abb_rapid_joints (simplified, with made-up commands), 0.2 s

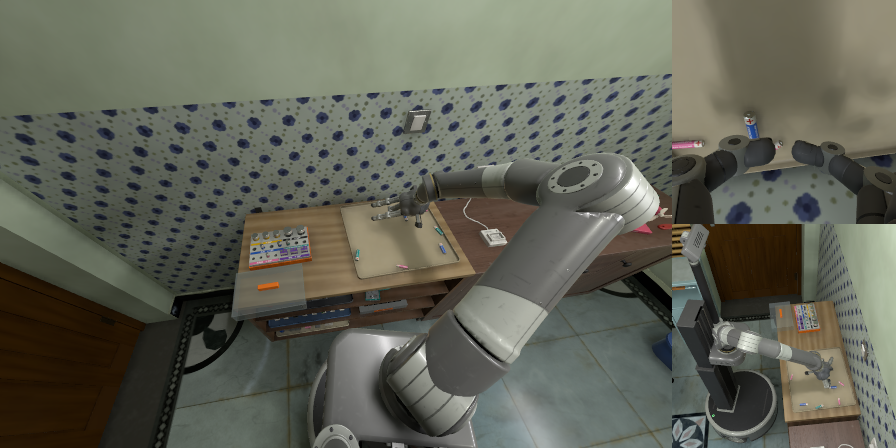R joints 48 48 45 105 -53 27 -81, 685 -76 911, 37 15 -92, -12 99 12, 15, tips 0 -20 158, 30 125 157, 0 18 160, -30 123 158. Torso joints 788. Base. Camera 16 161 1652, 62 4 -78, 7 -100 0
MoveAbsJ [47.5,48.0,45.4,105.4,-52.8,27.3,-80.6], v10, fine, tool0;
g_MoveTo 14.7;
Set_thumb [0.0,-20.4,158.0];
Set_index [30.3,124.6,157.0];
Set_middle [0.0,17.6,160.0];
Set_ring [-30.3,123.3,158.3];
Set_torso [788.3];
Set_base [0.0,0.0,0.0];

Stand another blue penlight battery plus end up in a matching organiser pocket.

MoveAbsJ [51.8,52.5,47.5,102.3,-53.1,27.5,-88.4], v200, fine, tool0;
g_MoveTo 14.6;
Set_thumb [0.0,-20.5,157.9];
Set_index [30.3,124.5,157.0];
Set_middle [0.0,17.7,159.9];
Set_ring [-30.3,124.9,157.6];
Set_base [0.1,0.0,0.0];
